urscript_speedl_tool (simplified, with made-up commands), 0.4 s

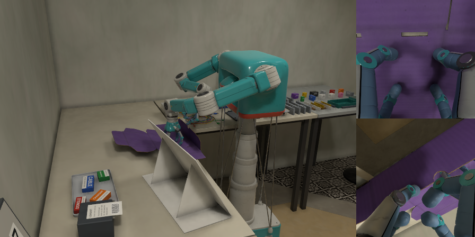R 47 640 1698, -46 83 -31, -68 -55 -48, 7, tips 0 -1 124, 20 0 91, 0 19 91, -20 0 91. L -37 702 1566, 0 100 0, -46 0 -89, 65, tips 0 39 123, 39 0 123, 0 -39 123, -40 0 123. Base. Camera 1538, 0 34 94, 100 1 0

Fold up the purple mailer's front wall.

right: speedl(in_tool([-0.194, 0.089, -0.044, -0.23, 0.45, -0.54]), a=5)
right: rq_move(242)
right: set_thumb([0.000, 0.004, -0.002])
right: set_index([0.000, 0.000, 0.000])
right: set_middle([0.000, 0.000, 0.000])
right: set_ring([0.000, 0.000, 0.000])
left: speedl(in_tool([0.064, 0.027, -0.082, -0.01, 0.00, -0.30]), a=5)
left: rq_move(123)
left: set_thumb([0.000, 0.000, 0.000])
left: set_index([0.000, 0.000, -0.004])
left: set_middle([0.000, 0.000, 0.000])
left: set_ring([0.000, 0.000, 0.000])
set_base([0.000, 0.000, 0.000])
